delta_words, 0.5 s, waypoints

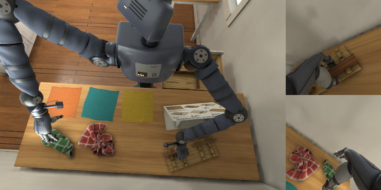R -431 705 45, 0 100 0, -6 0 -100, 96, tips 15 -12 123, 21 106 124, 4 106 125, -13 107 122, -28 104 102. L 256 1012 -106, 0 100 1, -28 0 96, 34, tips 15 -22 124, 24 -71 125, 6 -71 125, -10 -40 66, -21 -39 60. Base. Camera 1202, 1 95 30, 100 -1 0

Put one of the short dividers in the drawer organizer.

R right 0 tipaway 0t500500500 L right 0 tipaway 0 close 9t500496500i500504500m500505500r500500500l501500499 B500500500
